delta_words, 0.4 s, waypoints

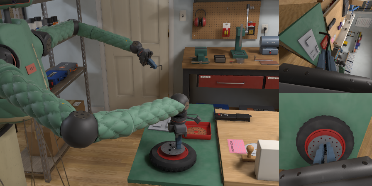R 150 727 1177, 0 100 0, 11 0 -99, 9. L 79 557 1871, 58 48 -66, 25 -87 -42, 4. Base. Camera 809, -1 37 93, 100 4 0

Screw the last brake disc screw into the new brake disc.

R up 1 cw 51 close 9 L away 1 tipaway 0 close 4 B500500500
